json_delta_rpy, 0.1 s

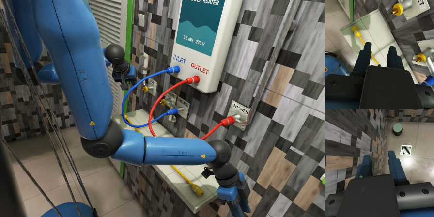R 477 -499 74, 26 -52 -81, -95 -30 -12, 34. L 432 150 231, 52 31 -79, 73 -64 23, 34. Base. Camera -14 -624 627, 57 67 -49, 80 -58 13

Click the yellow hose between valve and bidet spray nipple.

{"right": {"position": {"x": -2.2, "y": 5.9, "z": -6.5}, "rotation": {"roll": -0.1, "pitch": 0.2, "yaw": -2.0}}, "left": {"position": {"x": -0.2, "y": 7.7, "z": -16.5}, "rotation": {"roll": 0.5, "pitch": 0.5, "yaw": 4.0}}}
